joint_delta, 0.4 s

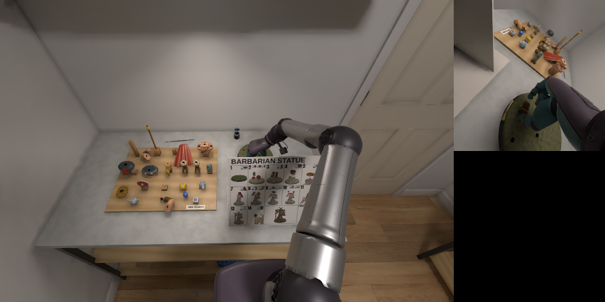R joints 26 75 30 57 8 62 -109, 638 -3 52, -1 2 -100, -2 100 2, 24, tips 15 20 124, 15 74 125, 6 44 74, -10 41 65, -21 39 59. Torso joints 785. Base. Camera 23 151 828, 66 -2 -75, -3 -100 0

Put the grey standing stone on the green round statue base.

R532376513634549391593499t500500500i500500500m500500500r500499500l500500500 B500500500
